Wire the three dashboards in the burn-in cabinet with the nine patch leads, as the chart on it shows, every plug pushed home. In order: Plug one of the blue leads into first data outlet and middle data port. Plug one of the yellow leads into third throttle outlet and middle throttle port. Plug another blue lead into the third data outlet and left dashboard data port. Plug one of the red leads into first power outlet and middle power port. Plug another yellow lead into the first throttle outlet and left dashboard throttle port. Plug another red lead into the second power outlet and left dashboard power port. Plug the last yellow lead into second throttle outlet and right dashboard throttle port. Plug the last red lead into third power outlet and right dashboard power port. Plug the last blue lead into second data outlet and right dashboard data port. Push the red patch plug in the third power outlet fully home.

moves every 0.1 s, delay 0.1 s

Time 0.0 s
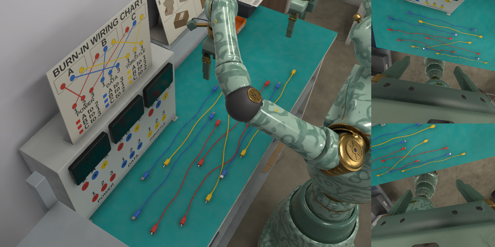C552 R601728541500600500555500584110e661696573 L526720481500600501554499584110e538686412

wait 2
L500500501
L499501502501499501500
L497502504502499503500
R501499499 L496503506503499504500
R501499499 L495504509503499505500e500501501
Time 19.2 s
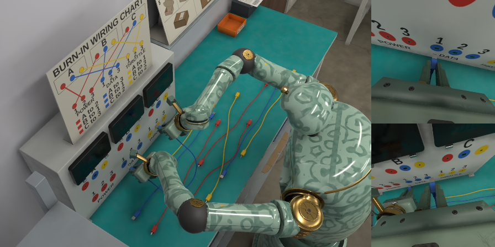C552 R480789473444575536553499585014e553742511 L452825450443574535552500585014e508754370

L501498500
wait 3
L501498500
hold
hold
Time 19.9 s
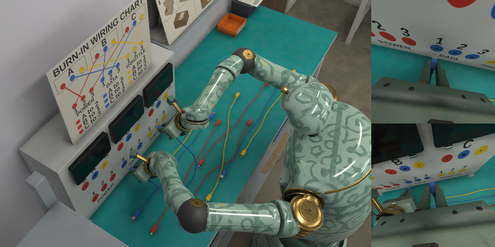C552 R480789473444574536554499584014e553742511 L452825450443574535552500585014e508754370

hold
L497498502
L494496505
L494497505
L496498503
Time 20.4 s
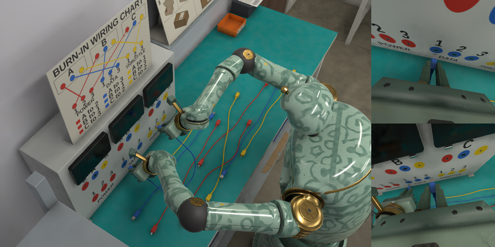C552 R480789473444574536554499584014e553742511 L451824451443574535552500585014e508754371

L497499502
L497499503
L495499504
L493500504
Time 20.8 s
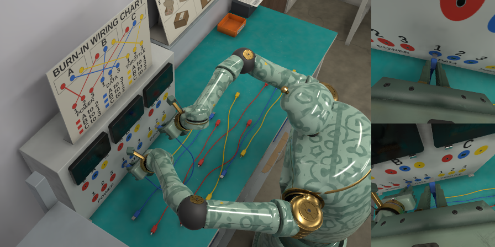C552 R480789473444574536554499584014e553742511 L449824452443574535552500585014e508755372

L492500505
L491500506
L490501506
L489501507
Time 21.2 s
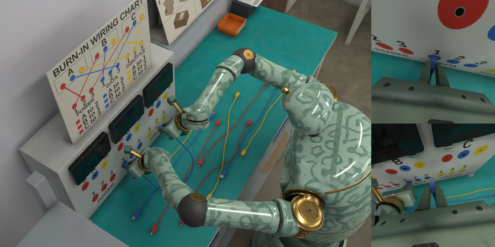C552 R480789473444574536554499584014e553742511 L447823454444575535552500585014e508756375

L490501506
hold
R498502502
hold
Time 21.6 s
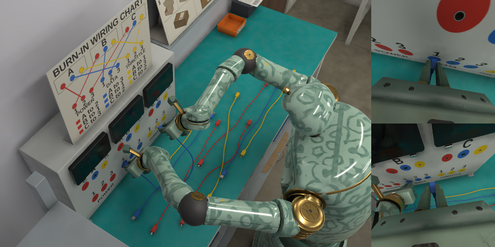C552 R481789472444574536553499584014e553742511 L447823454444576534552500585014e508756376

L491501505
R498501502499500500500 L496501502
L500501500501500502511
L501501499
L502501499
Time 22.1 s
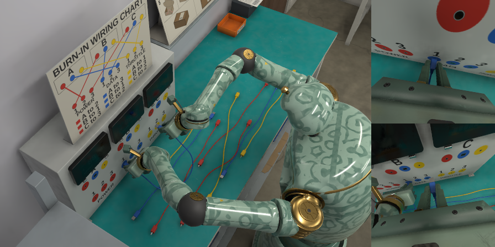C552 R480789473444575536554500584014e553742512 L446823454443575535553500585025e508756375

hold
L502498499
L505494497
R500500499 L510487493
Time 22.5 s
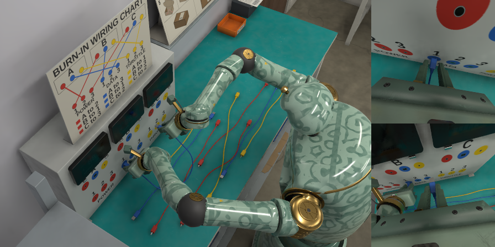C552 R480789473444575536554500584014e553742512 L447824454443574535553500585025e508756375

R496500494 L517478484
R490501488 L522472475
R482503478 L521472465
R474504472501500501500 L517474457
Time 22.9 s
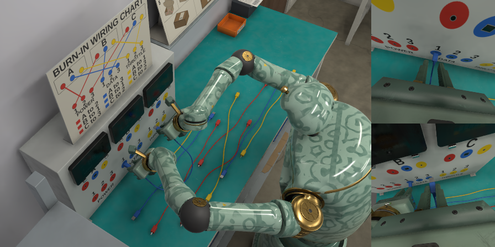C552 R478790471444575536554500584014e552743509 L453816448443574535552500585025e510749366

R470505471 L508478452500501499500
R471506476500501502500 L500481453
R475508488 L496486463
R479509499500500501500 L496491475
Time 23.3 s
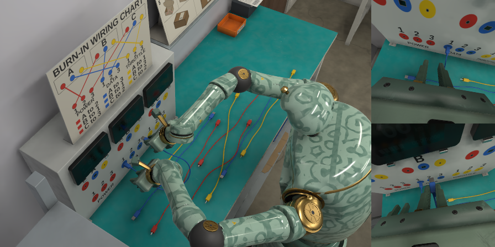C552 R466792460444574537555500584014e548749492 L457807430443574536553500585025e517744347

R485507505 L498495488
R490504505
R496501503 L500499499
R499500501
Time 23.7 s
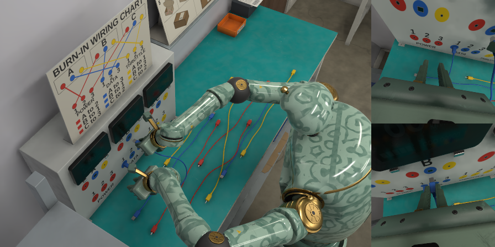C552 R460795461444574537555500584014e547753486 L456804423444574536553500585025e519744342

hold
hold
R497498503
R494497505
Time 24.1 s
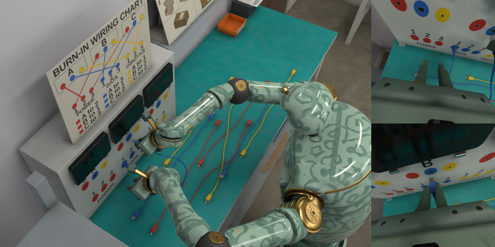C552 R459796461444574537555500584014e547754486 L456804423444574536553500585025e519744342

R494498505
R496499503
R497499503
R497499503
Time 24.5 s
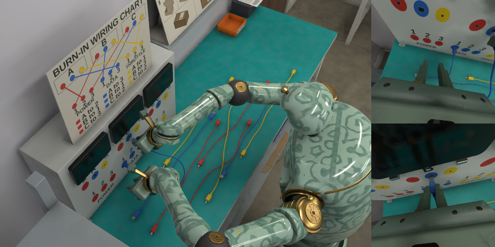C552 R457795463444574537555500584014e546755485 L456804423444574536553500585025e519744342

R495499504
R494500504
R492500505
R491501506
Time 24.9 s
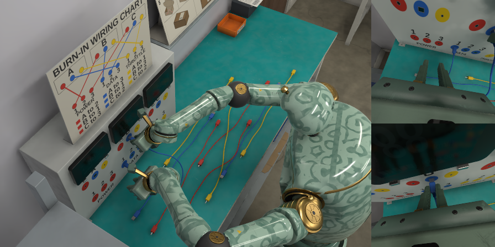C552 R455795464444574537555500584014e546756483 L456804423443574536553500585025e519744342

R490501506
R488501508
R489501507 L499501501
hold
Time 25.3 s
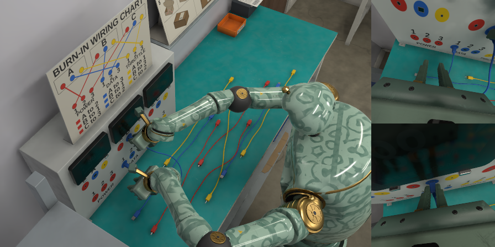C552 R453795465445575537555500583014e547758479 L456804423443574536553500585025e519744342

hold
hold
R496501503
R501502500501499502511
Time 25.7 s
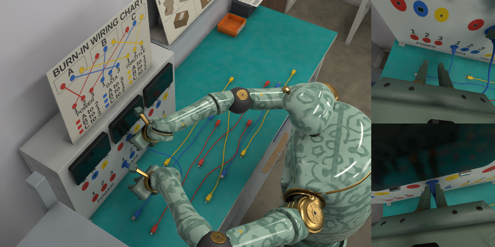C552 R453795465445575537555500583014e547758478 L456804423443574536553500585025e519744342

R502502499
hold
hold
R502497499
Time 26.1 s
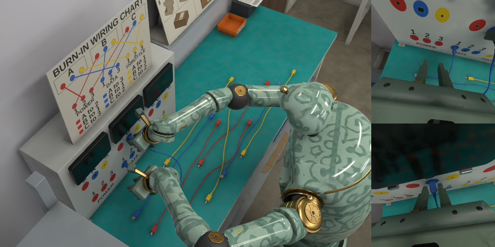C552 R453796465444574537555500584025e546757482 L455804423444574536553500585025e519744342

R504494498
R509488495
R518482492500501500500
R528478491500503500500e504478515
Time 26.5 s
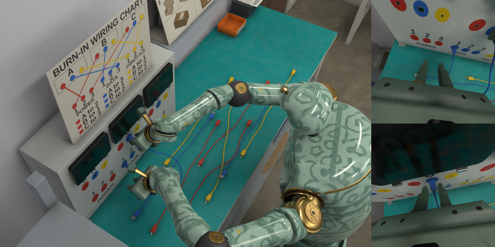C552 R456793463444574537554500584025e547754483 L456804423444574536553500585025e519744342

R537482497500507500500e506477521
R545490504500510500500e507478526 L501499500500500500507
R547499516500512499500e508480530 L503496503500498500500
R545504525500514499500 L506493508500496500500
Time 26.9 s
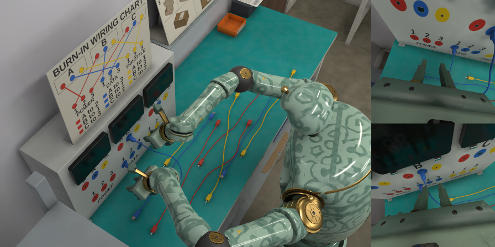C552 R471787463447573542562500578025e549745492 L456804423444574536553500585032e519744342

R539509535500515499500 L510488515500493500500
R534513542500515499500 L512484520501490500500
R531514546499515499500 L515483524501488500500
R531514547499515499500 L516485526501488500500
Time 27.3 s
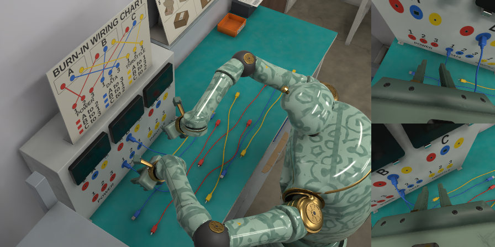C552 R487791478456574552577500564025e552740505 L460799429440574530543499590032e518740347

R531514546500515499500e510502533 L517490527500488500500
R531514546501515499500e512502533 L518495528500488500500
R530515546500515500500e513498529 L518498529501487500500
R530514546500515500500e517494527 L518498529501487501500
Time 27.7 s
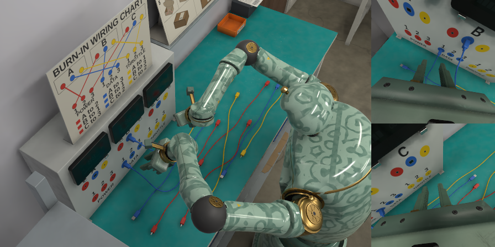C552 R499797496468574559588500547025e557740519 L467796441436574519526498596032e517734361

R531513545500515499500e517499529 L519499529501488501500
R531514545500515499500 L518501529501488500500e504493543
R530514546500515500500 L517501529501488500500
R531513546500514500500 L518502528500488500500
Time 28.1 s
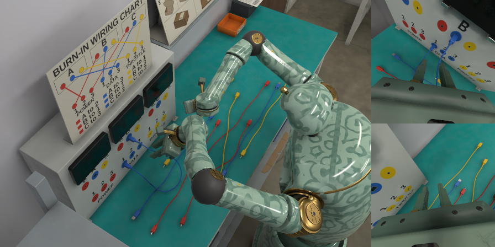C552 R511803515481574564596501528025e564739532 L474796453433574508508497600032e517730379

R531514545500514499500 L519508527501488500500
R530514545500514499500 L517512526501488500500
R529513544500514500500 L515515524501488500500
R530512545500514500500e525510526 L514516522501488500500
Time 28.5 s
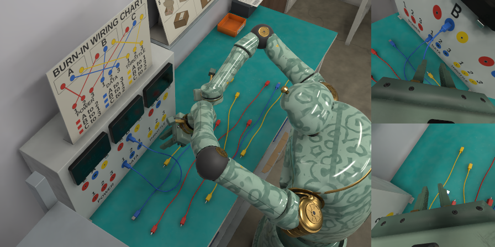C552 R523809534494574566600500509025e573742544 L481800464433574497491496599032e520731397

R530513545500514500500e526511525 L511519516501489500500
R530514544500514499500 L507523509501489500500
R529513544501514500500 L503526504501490500500
R529513544501514500500 L501527501501490500500
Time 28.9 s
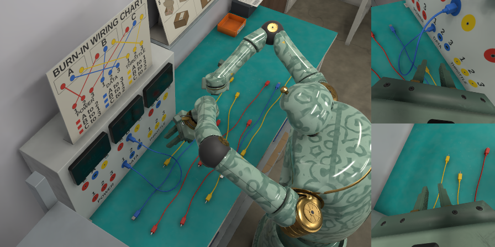C552 R535814553508575566599500488025e584746554 L484809470434574486474494596032e523737411

R530513545500514500500 L500528500501490500500
R530513544500514500500 L500528499500490500500
R529513544500514500500e527519514 L501528500500492500500
R528514542501513500500e526521513 L501527500501493500500
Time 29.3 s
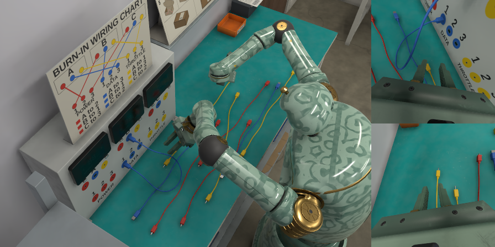C552 R548820572521575563595500468025e596750562 L484821470437574477460494592032e523746418

R524519535501512500500e518519509 L501524500501495500500
R517523524500509500500e508514505 L501521499500496500500e498520504
R509521513500506500500e500511502 L500514499e497517501
R503516505e497508500 L500507499e497511499
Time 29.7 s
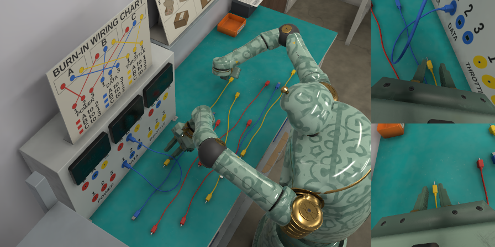C552 R556829585531575559589500454025e604758566 L485831470439574473454494588032e523754421

R501508500e497506500 L501502499501500501500
hold
R500500499500500500500 L500499500500500500500
hold
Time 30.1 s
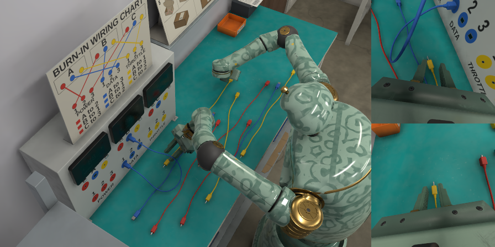C552 R557832585531575559588500453025e603760566 L485832470438574474454493588032e522757421

hold
L501500500
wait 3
R501505500500503500500 L499505498
R501511500500506500500 L498511496
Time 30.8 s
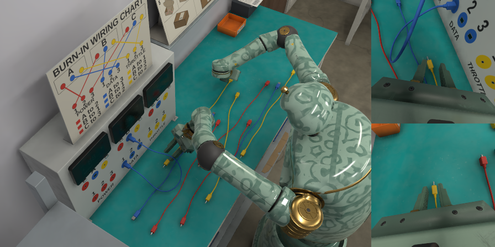C552 R556832585532575559588500453025e603760566 L485832470439574473454493588032e522757421

R501517501500507500500 L497516496
R500518501500505500500 L498517497
R501515500 L500514498
R501509499 L500509499
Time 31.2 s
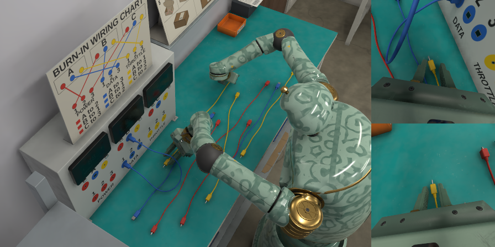C552 R557838586537574556584500446025e600764565 L483838469439574473453493588032e521761421

R500504499 L501504499
R500501500
hold
R500500500500500500475 L500500500500500500468
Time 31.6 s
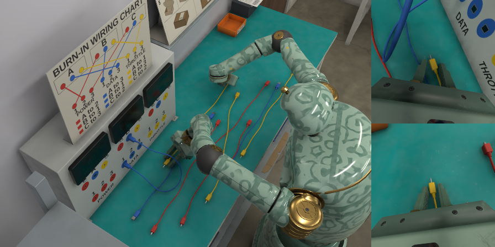C552 R557841586537574556584500445025e599765565 L484840469438574473454493588032e521763421

hold
hold
hold
hold
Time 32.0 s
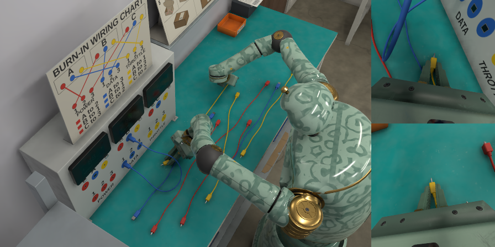C552 R556841585537574556584500445014e599765565 L484840469439574474454493588014e522763421

hold
hold
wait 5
R500495499 L500496499
R499487497500499500500 L501491500
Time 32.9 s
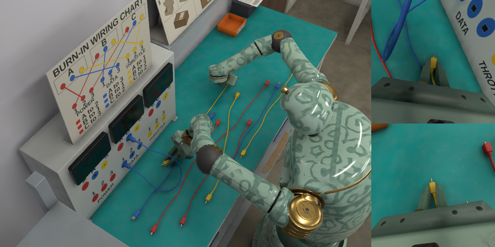C552 R556841585537575556584500445014e599765565 L484840469439574474454493588014e521763421

R495475492500495500500 L502483500500502500500
R491465485500491500500 L503478500500504500500
R486457478501487500500 L502475500499508500500
R483454474501483500500 L501474499499511500500
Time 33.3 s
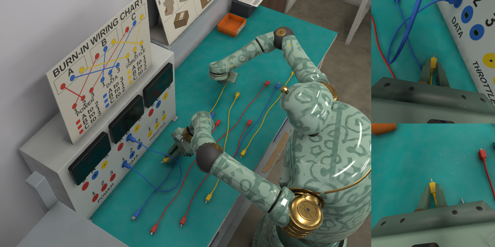C552 R554832582532575558587500451014e600760565 L484835469438574475456493590014e521758420

R482453473500481500500 L500474499499514500500
R482454471500481499500 L499474499499514500500
R480458468500481499500 L499474499499514500500
R477464464500480500500 L498474499499514500500
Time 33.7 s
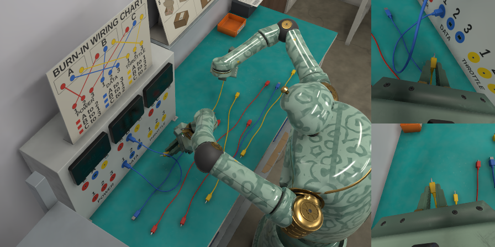C552 R547813571516574565597500475014e600748562 L484824469434574486473495596014e520749414

R475469459500480500500 L498473499499515500500
R475474456500481500500 L499473498499515500500
R474477454500480500500 L499473498499514500500
R474478453500480500500 L499474498499514500500e497487477
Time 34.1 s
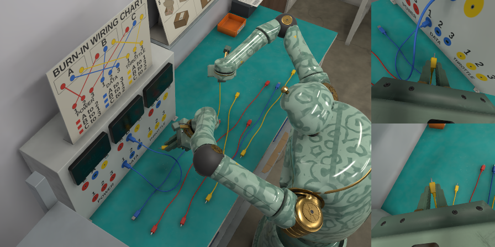C552 R537800554498574567600500504014e595739557 L484813469432574499495496600014e518740405

R473483452499480500500 L499474497499514500500
R472489451499480500500e476496484 L498474496499515500500
R472496451499480500500 L498474495499514500500
R472501451500480500500 L498475495499514500500
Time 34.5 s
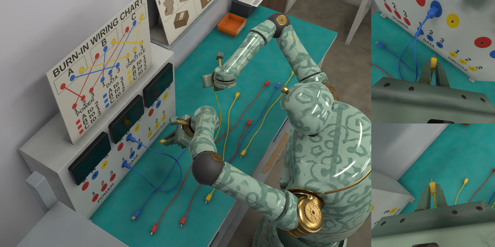C552 R525792535479574564595500532014e586734550 L483802468434574512515498599014e518734394

R471506452500480501500 L498477493499514500500
R471511454499480501500 L496480492500515500500
R472521462499480500500 L492483493500515500500
R473532470499480500500 L488485496499514500500
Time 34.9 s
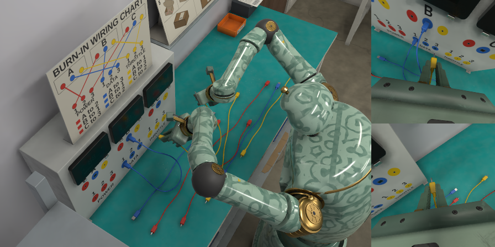C552 R514794515462574555582500557014e575735542 L482793465437574525536499593014e517731382

R473541476499480501500 L485489502499512500500
R473544482499482501500e484536501 L484494507499509500500
R474541490500485500500 L483502509500505500500
R474534499500490500500 L482509511
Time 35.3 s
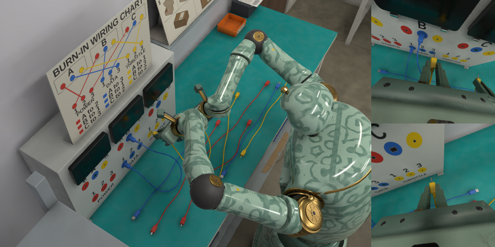C552 R502809504448574543563500577014e566746539 L476788465443574534551500586014e516732376

R475526508499495501500 L482512511
R477521513499498501500 L484512511500500501500
R482515513 L488509508
R488510510 L492506505
